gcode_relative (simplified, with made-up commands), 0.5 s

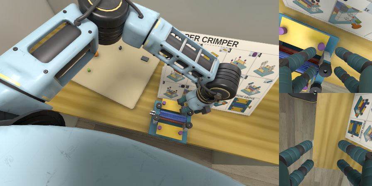R 323 -343 305, 0 0 -100, 97 24 0, 40, tips 19 -28 131, 19 28 131, -19 28 131, -19 -28 132. L 354 -104 100, 7 4 -100, 46 -89 0, 29, tips 19 23 131, 19 -22 131, -19 -23 131, -19 23 131. Base. Head 19 63. Camera 113 18 597, 43 15 -89, 33 -94 0

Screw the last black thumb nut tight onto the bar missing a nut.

T1 G91 G1 X0.0 Y0.0 Z0.0 A0.0 B0.0 C0.0 S39.6
T2 G91 G1 X-10.0 Y5.1 Z-1.1 A0.1 B0.1 C36.5 S10.3
T2 M100 (thumb) 0.1 -10.8 -2.0
T2 M100 (index) 0.0 11.5 -2.1
T2 M100 (middle) 0.0 11.4 -1.7
T2 M100 (ring) 0.0 -12.3 -2.1
